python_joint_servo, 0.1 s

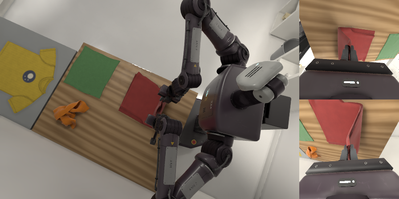R joints 124 18 -102 132 -64 4 124, 341 19 1052, 27 18 -95, -96 16 -24, 7. L joints 114 55 -97 141 -81 6 76, 365 153 1052, 23 -9 -97, 96 -17 24, 5. Torso joints 753. Base. Camera 367 223 2011, 5 -19 -98, -97 -26 0
right.servo_j([2.165, 0.312, -1.777, 2.307, -1.124, 0.076, 2.170])
right.gripper.move(0.007)
left.servo_j([1.998, 0.959, -1.686, 2.454, -1.421, 0.113, 1.335])
left.gripper.move(0.005)
torso.move(0.753)
base.move(0.000, 0.000, 0.000)

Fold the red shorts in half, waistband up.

right.servo_j([2.140, 0.347, -1.809, 2.251, -1.107, 0.103, 2.087])
right.gripper.move(0.008)
left.servo_j([2.025, 0.915, -1.758, 2.364, -1.385, 0.138, 1.285])
left.gripper.move(0.002)
